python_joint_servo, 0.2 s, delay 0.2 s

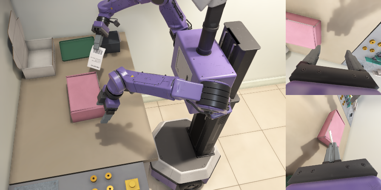R joints 156 -8 -31 110 107 -97 1, 514 -242 179, 36 74 -57, 39 43 81, 0. L joints 157 29 34 109 -37 -62 70, 528 162 169, 38 -5 -92, -8 99 -9, 80. Torso joints 602. Base. Camera 526 818 1047, -16 -62 -77, -98 20 4
right.servo_j([2.714, -0.146, -0.539, 1.925, 1.867, -1.693, 0.026])
right.gripper.move(0.000)
left.servo_j([2.747, 0.505, 0.593, 1.903, -0.647, -1.075, 1.229])
left.gripper.move(0.080)
torso.move(0.602)
base.move(0.000, 0.000, 0.000)

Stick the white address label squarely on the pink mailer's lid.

right.servo_j([2.400, -0.064, -0.260, 1.383, 1.838, -1.855, 0.120])
left.servo_j([2.747, 0.505, 0.594, 1.902, -0.645, -1.076, 1.228])
